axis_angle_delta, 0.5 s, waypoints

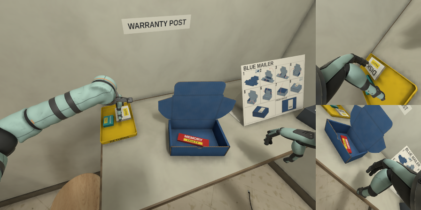R 440 -319 143, 0 0 -100, 93 38 0, 48, tips 12 9 105, 18 70 105, 3 70 105. L 587 250 121, 0 0 -100, -96 -28 0, 81, tips 13 10 103, 18 -87 105, 4 -89 105. Base. Head 8 30. Camera 173 12 519, 76 12 -64, 13 -99 -2

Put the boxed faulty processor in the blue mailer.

right position: 0.0 0.0 0.0; gripper: 4.8; thumb: 0.0 0.0 0.0; index: 0.0 0.0 0.0; middle: 0.0 0.0 0.0
left position: 2.1 9.2 -3.9; rotation: 0.05 -0.03 1.00 6.3; thumb: 0.0 0.0 0.0; index: 0.0 -0.2 0.0; middle: 0.0 0.0 0.0
base: 0.0 0.0 0.0
head: -0.1 0.0
